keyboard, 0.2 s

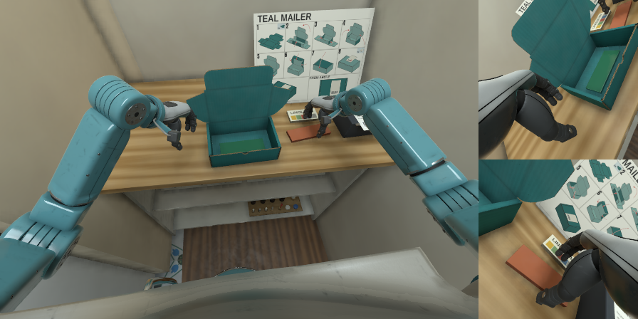R 248 500 471, -1 100 1, -26 -1 97, 73, tips 15 3 125, 22 91 126, 5 91 126. L -147 422 354, 0 100 0, -32 0 -95, 52, tips 15 -13 125, 21 -80 125, 4 -80 125. Base. Head -8 57. Camera 1395, 0 83 55, 100 0 0

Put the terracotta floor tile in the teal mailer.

R> d1 f10
